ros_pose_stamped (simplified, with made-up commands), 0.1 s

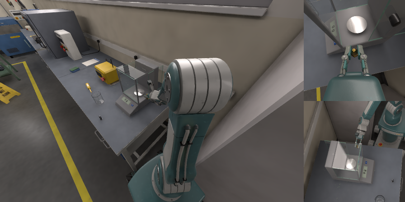R 467 -160 167, 83 2 -56, 3 -100 0, 14. Camera 8 109 664, 57 -39 -72, -56 -83 0
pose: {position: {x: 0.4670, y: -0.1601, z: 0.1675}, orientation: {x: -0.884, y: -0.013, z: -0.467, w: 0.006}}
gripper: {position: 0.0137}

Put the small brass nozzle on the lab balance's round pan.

pose: {position: {x: 0.4741, y: -0.1604, z: 0.1649}, orientation: {x: -0.884, y: -0.014, z: -0.467, w: 0.006}}
gripper: {position: 0.0000}
